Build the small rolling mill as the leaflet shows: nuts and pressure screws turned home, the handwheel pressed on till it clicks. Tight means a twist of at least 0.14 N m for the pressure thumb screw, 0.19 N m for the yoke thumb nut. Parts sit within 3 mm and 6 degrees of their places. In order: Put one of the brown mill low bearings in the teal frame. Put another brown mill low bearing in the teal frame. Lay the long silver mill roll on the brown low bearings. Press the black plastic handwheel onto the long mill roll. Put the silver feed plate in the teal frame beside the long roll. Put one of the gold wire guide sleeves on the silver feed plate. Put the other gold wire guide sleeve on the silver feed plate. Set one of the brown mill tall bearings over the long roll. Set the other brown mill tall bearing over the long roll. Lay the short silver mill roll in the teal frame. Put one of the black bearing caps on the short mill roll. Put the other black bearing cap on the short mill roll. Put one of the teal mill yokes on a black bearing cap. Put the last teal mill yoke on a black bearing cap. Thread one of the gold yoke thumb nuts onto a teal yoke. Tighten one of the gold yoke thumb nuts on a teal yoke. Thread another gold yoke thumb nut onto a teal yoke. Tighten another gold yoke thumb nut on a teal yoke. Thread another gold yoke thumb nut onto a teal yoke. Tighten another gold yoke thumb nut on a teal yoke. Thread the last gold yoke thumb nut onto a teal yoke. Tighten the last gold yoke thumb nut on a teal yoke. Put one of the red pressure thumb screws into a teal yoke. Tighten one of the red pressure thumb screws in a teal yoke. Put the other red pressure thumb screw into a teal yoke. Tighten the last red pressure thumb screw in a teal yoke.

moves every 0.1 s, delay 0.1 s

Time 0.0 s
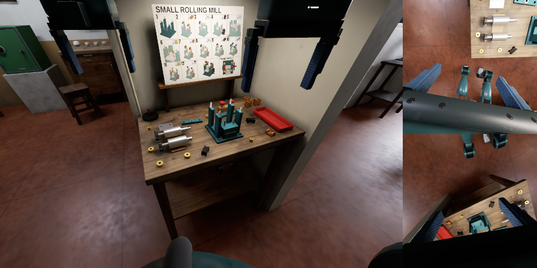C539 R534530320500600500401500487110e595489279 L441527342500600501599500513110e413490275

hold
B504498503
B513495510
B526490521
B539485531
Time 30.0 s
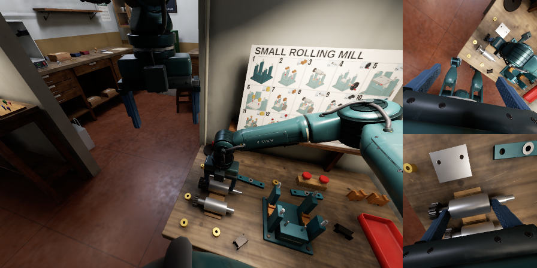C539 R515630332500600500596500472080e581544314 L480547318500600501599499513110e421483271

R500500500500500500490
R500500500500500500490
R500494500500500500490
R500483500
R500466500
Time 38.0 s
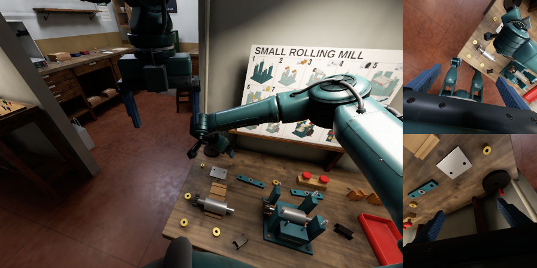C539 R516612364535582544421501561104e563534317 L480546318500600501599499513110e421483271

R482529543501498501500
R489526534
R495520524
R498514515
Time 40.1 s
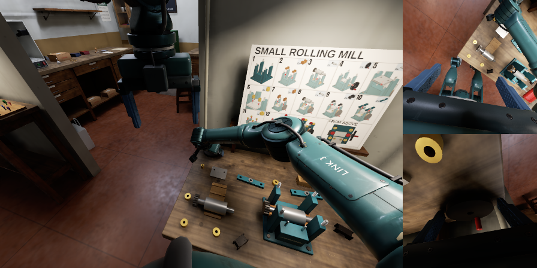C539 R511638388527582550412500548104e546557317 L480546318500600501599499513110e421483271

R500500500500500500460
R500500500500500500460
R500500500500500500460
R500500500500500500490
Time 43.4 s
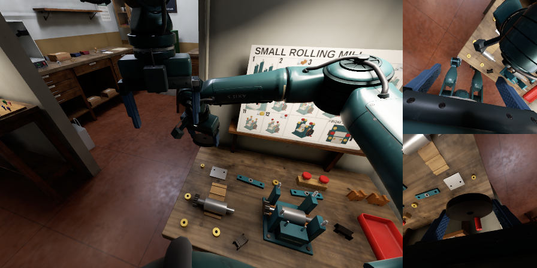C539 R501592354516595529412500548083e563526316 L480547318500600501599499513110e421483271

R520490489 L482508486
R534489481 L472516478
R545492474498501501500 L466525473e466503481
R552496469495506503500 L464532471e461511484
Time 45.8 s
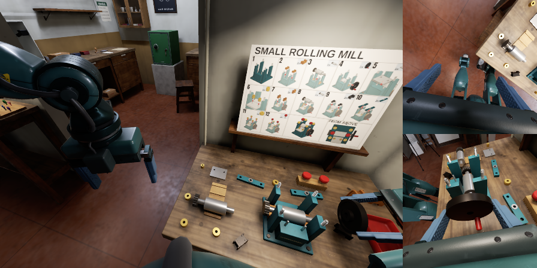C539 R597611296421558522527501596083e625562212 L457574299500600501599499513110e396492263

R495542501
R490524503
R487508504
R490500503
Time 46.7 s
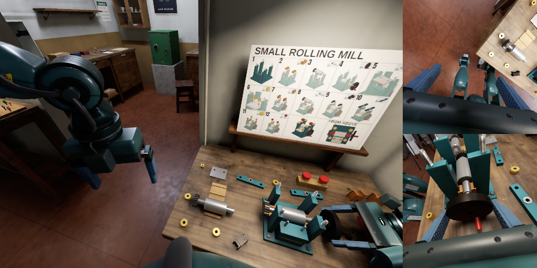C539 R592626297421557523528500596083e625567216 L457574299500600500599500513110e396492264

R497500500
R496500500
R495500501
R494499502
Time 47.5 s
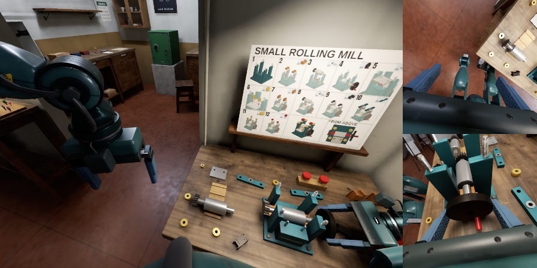C539 R589626298422558523528500596083e625566216 L457574299500600500599500513110e396492264

R495499502
R496499501
hold
hold
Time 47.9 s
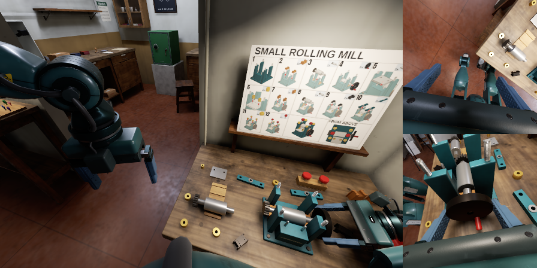C539 R587626298422558523528500596083e625566216 L457574299500600500599500513110e396492264

hold
R499500501
R496500501
R495499502
R494499502
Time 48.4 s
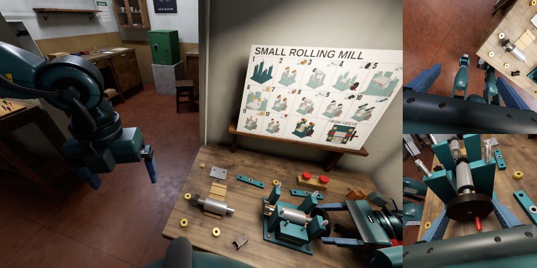C539 R586626299422558523529500596083e625566216 L457574299500600500599500513110e396492264

R493499502
R491499502e499503501
R489499503e499504501
R487499503
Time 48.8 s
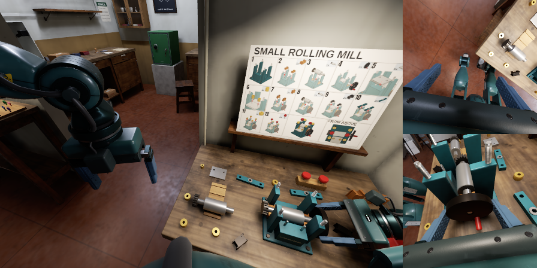C539 R585626299422558523528500596083e625566217 L457574299500600500599500513110e396492264

R486499504
R486499503
hold
hold
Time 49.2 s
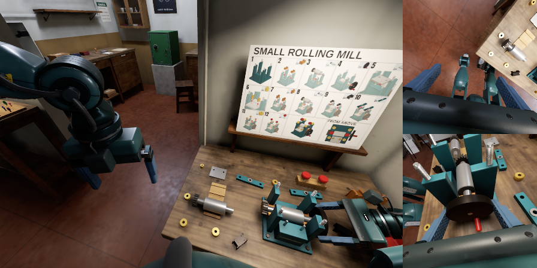C539 R584626299422559523528500596083e624566217 L457574299500600500599500513110e396492264

R493499501
R500499500
R504499499
R506499498
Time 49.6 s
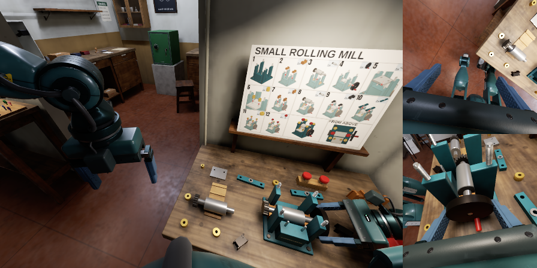C539 R585626299422559523528500596083e625566216 L457574299501600500599499513110e397492263

R506499498
hold
hold
R499499500
R497499501
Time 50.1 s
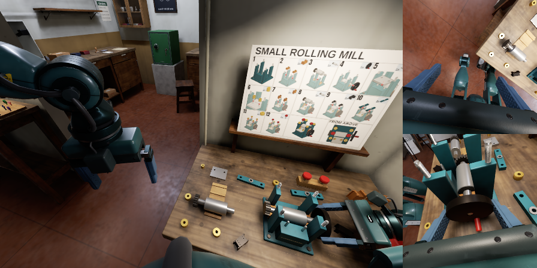C539 R586626298422558523528500596083e625566216 L457574299501600500599499513110e397492263

R496499501 L500500500
hold
hold
R499499500500500501500
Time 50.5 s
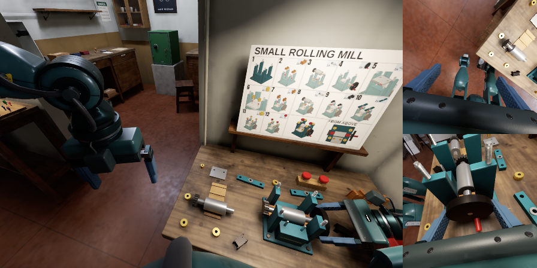C539 R585626299422558523529500596083e625566217 L457574299500600500599500513110e396492264

hold
R499499500500500501518
hold
hold
hold
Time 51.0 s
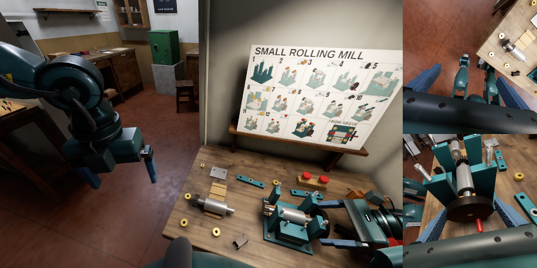C539 R585626299422558523528500596100e625566217 L457574299500600500599499513110e397492264

R502500499
R509494497
R516486495500498499500
R519475492499488493500e505488504
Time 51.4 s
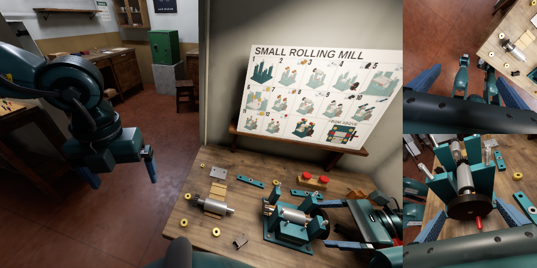C539 R587624298422558523528500596101e625566216 L457574299500600500599499513110e396492264

R517467490498477486500e511479516
R511467490498469481500e513477524
R506471490500464478500e512479529
R504474492503462477500e510482529
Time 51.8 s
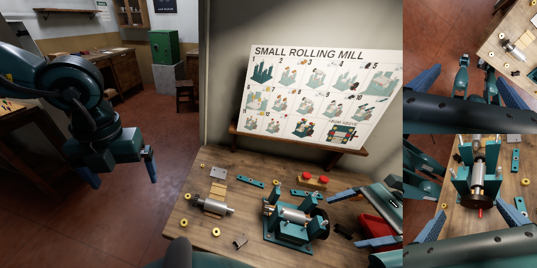C539 R593612294432573497495499600101e628559221 L457574299500600500599500513110e396492264

R503476493506462478500e507486524
R502476494509462479500e504492519
R501476496512462480500e502495515
R499476498514463482500e502497508
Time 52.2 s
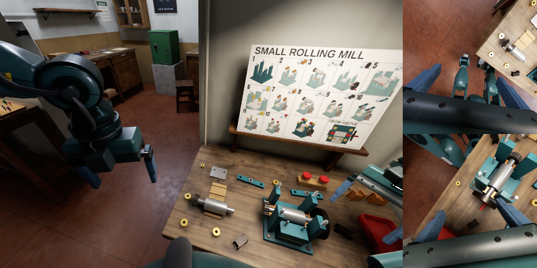C539 R595601291467592478443499582101e631553230 L457574299500600500599499513110e396492263

R496475499516463485500
R494476499516467489500
R493478499514473492500e500497496
R494483499511480495500e499495496
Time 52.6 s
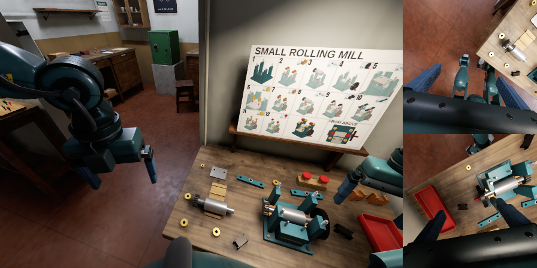C539 R593591291495600491410500543101e632552232 L457574299500600500599500513110e397492264

R494489499507487497500e500494495
R496494499504493499500
hold
hold
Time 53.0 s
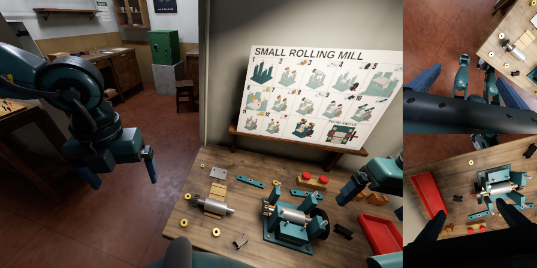C539 R591587291500600500404500527101e632551230 L457574299501600500599499513110e396492264

hold
B500502497
B500508488
B500516476
B500524466
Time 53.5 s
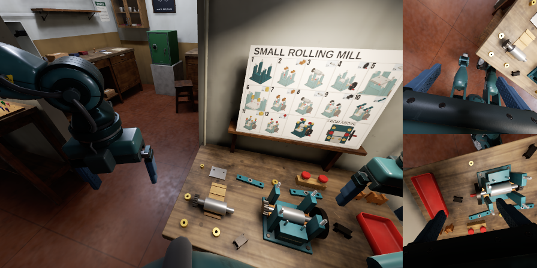C539 R591587291500600500404500527101e631551230 L457574299500600500599500513110e396492264

B500529459
B500531456
B500529457
B500525463
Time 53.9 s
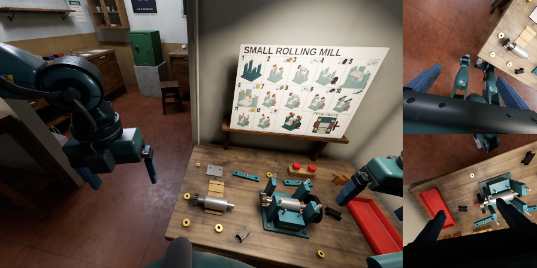C539 R591587291500600500404500527101e632551230 L457574299500600500599500513110e397492264

B500518473
B500510486
hold
hold
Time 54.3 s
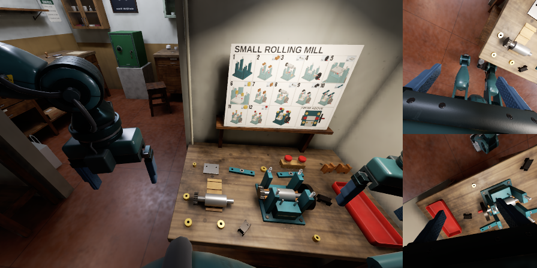C539 R591587291500600500404500527101e632551230 L457574299501600500599499513110e397492264

hold
hold
hold
R491500505500500500485
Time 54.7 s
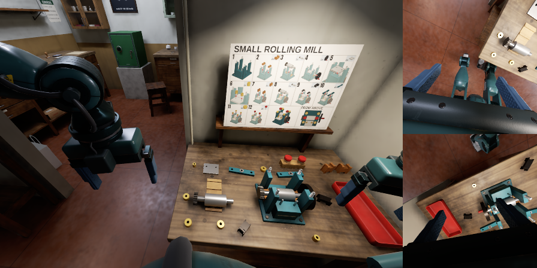C539 R591587291500600500404500527101e631551230 L457574299500600500599499513110e396492264

R481501512500499500500
R469505519500498500500
R460509525500498500500
R456513527500497500500
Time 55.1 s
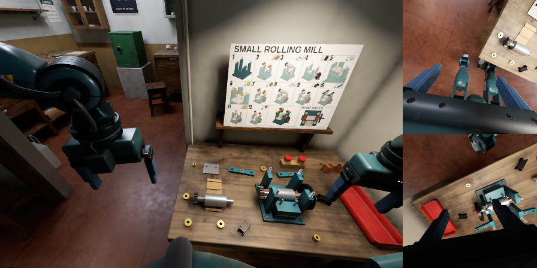C539 R584588295500600500403500526086e632547240 L457574299500600500599500513110e396492264

R456514528500497500500
R456514528500497501500
R456514527501496501500
R456515527501496500500e474488556
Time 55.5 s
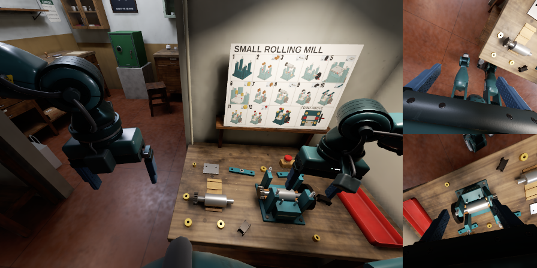C539 R565593306500600499402500522086e628540266 L457574299500600500599500513110e397492264

R455515528500496500500
R456514529501497501500
R457514527501497501500
R456514528501496501500
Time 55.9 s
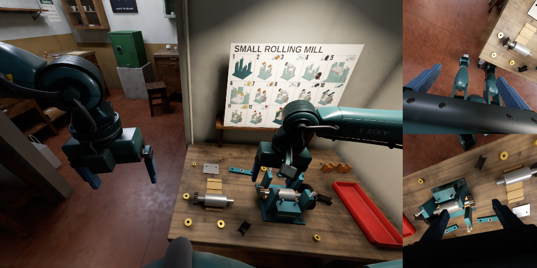C539 R547599317500600499401500516086e616536289 L457574299500600500599500513110e397492264

R456515528500496500500
R457516529500497500500
R458516530501498501500
R461518532501498501500e459506524
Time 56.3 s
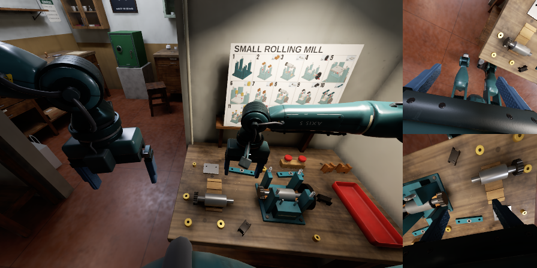C539 R529606328501600499401501511086e598538305 L457574299500600500599500513110e397492264

R464522534
R470526536
R476528537
R485527536
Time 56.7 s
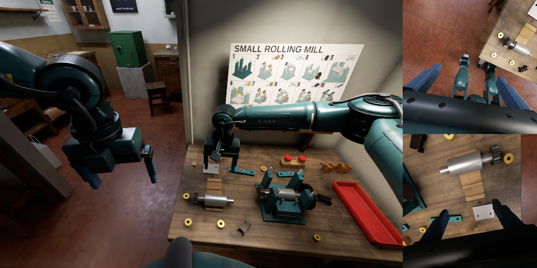C539 R513615342500600499400500510086e581543314 L457574299500600500599500513110e397492264

R492524531
R498519523
R501513516
R501506509
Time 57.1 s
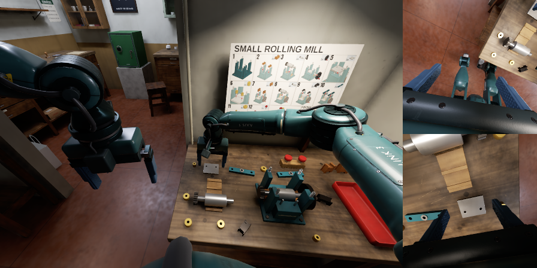C539 R508625354500600499400500510086e570549317 L457574299500600500599500513110e397492263

hold
hold
R501500500
hold
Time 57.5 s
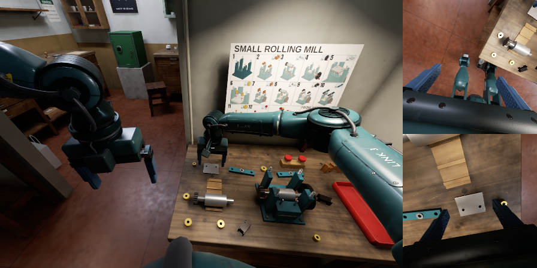C539 R508627356500600500400500510086e569550317 L457574299500600500599499513110e396492264

hold
R500510500
R500520500
R500525499
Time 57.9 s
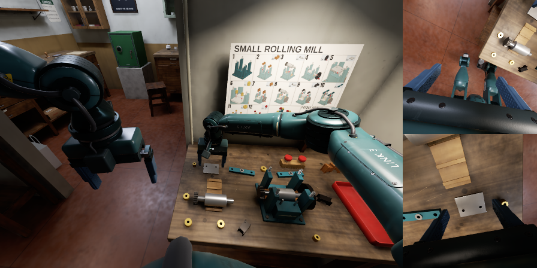C539 R509630356500600500400500510086e569551317 L457574299500600500599499513110e396492264

R500521500
R500516500
R500510500
R500507500
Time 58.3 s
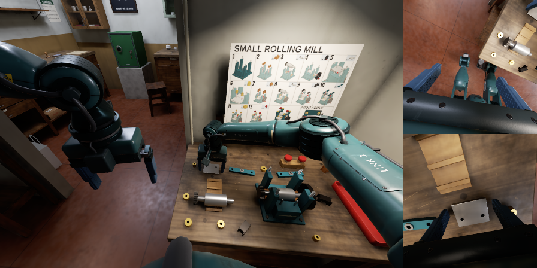C539 R508638356500600500400500510086e567556316 L457574299500600500599499513110e396492264

hold
R500501500
R500500500500500500460
R500500500500500500460
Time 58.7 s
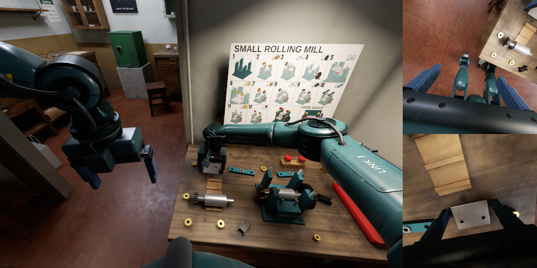C539 R508639356500600500400500510084e566557316 L457574299500600500599499513110e396492264

R500500500500500500460
R500500500500500500460
R500500500500500500490
R500500500500500500490
R500498500500500500490
R500488500
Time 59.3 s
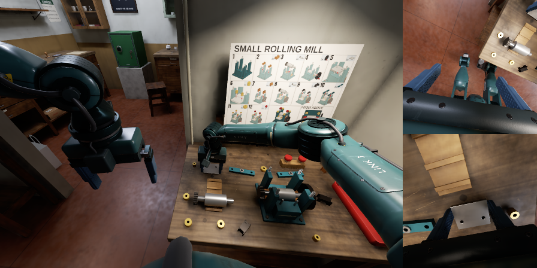C539 R509639356500600500400500510068e566557316 L457574299500600500599499513110e396492264

R500475500
R500458500
R500447499
R502441498
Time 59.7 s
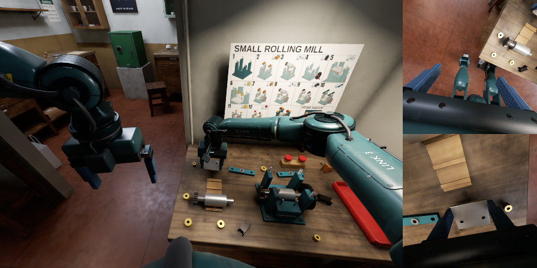C539 R509630356500600500400500510068e569552316 L457574299500600500599500513110e396492264

R505443495
R509443492
R513445488e519468493
R520450483e525472490
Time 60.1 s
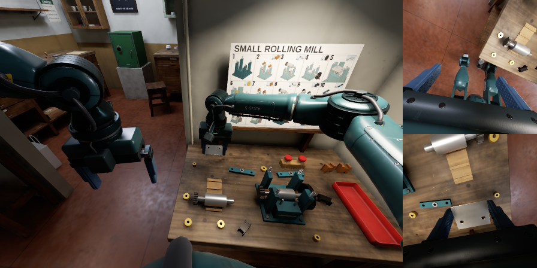C539 R511606354500600500400500510068e575540316 L457574299501600500599499513110e396492263

R526457477e531477486
R533468471500499500500
R539478466
R543489463
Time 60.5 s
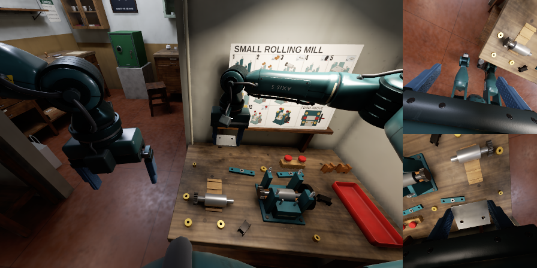C539 R521588345500600501400500509068e588530310 L457574299501600500599499513110e396492264

R544496462
R543500463
R543501462
R543502462499499500500
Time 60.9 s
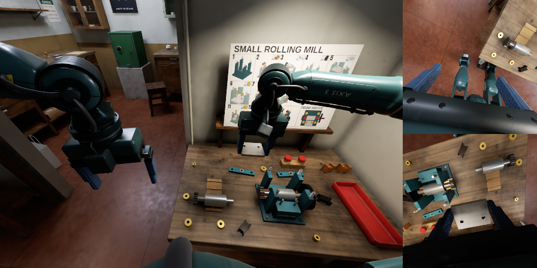C539 R539585330500600501400500509068e607531297 L457574299501600500599499513110e396492264

R544505462
R542513464
R539523467
R532536473
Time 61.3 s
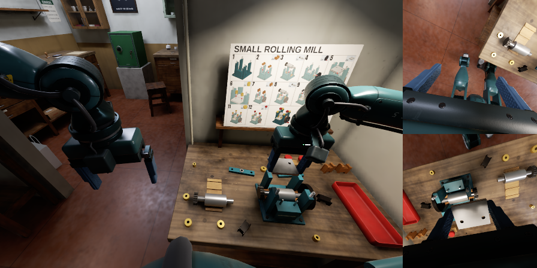C539 R557587314499600501400499508068e623536278 L457574299501600500599499513110e396492264

R523544480
R513546488
R505540495
R501530499
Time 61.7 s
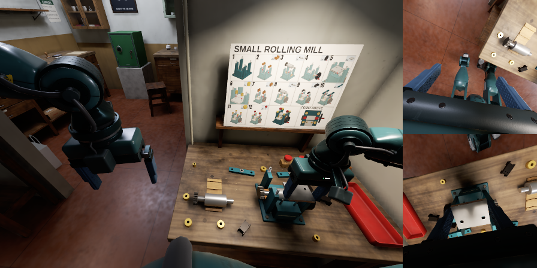C539 R567604306499600500400499508068e629543263 L457574299501600500599499513110e396492264

R500520500
R500509500
R500502500
hold
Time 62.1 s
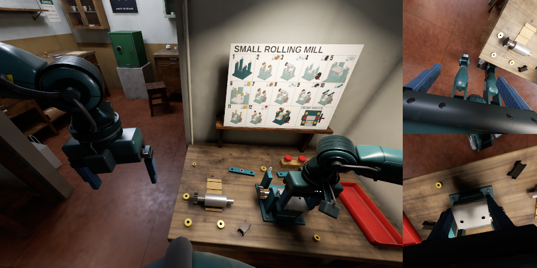C539 R568613305499600500400499508068e629544264 L457574299500600500599500513110e396492264

hold
R500500500
R499501500
R499502500
R499503500
R500505500
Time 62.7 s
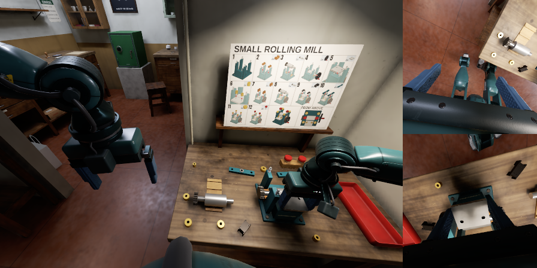C539 R567614305499600500400499508068e629544264 L457574299500600500599500513110e396492264

R500505500
R500505500
R500505500
R500505500
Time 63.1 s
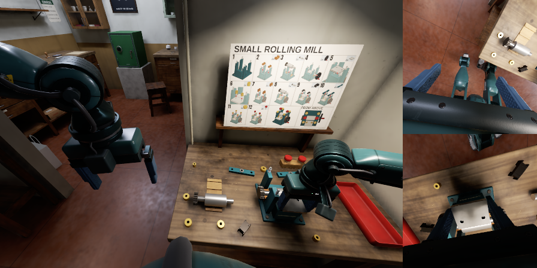C539 R567616305499600500400499508068e629545265 L457574299500600500599500513110e396492264

R500505500
R500506500
R500506500
R500505500501500499500
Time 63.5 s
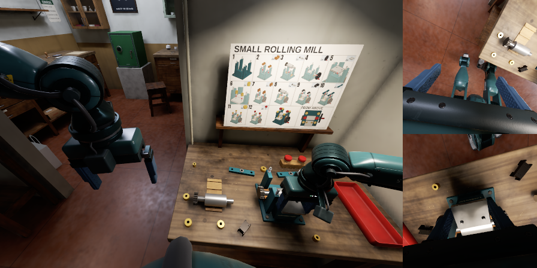C539 R567619305499600500400499508068e628545265 L457574299500600500599500513110e396492264

R500505500
R500505500500500500500e500497504
R500505500
R500504501
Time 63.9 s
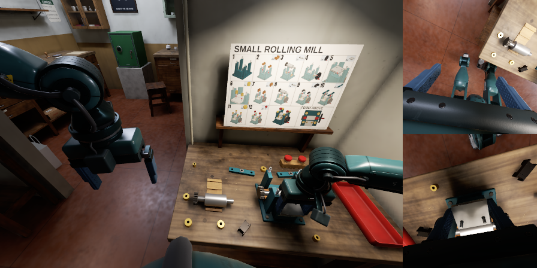C539 R567622305500600500400500508068e628545266 L457574299500600500599500513110e396492264

R500502500
hold
hold
R500500500
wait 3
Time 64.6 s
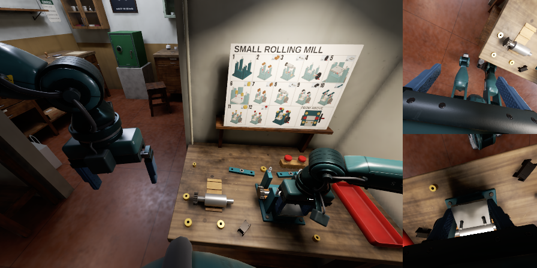C539 R567622305500600500400500508068e628545267 L457574299500600500599500513110e396492264

R500499500
hold
hold
hold
R500500500500500500510
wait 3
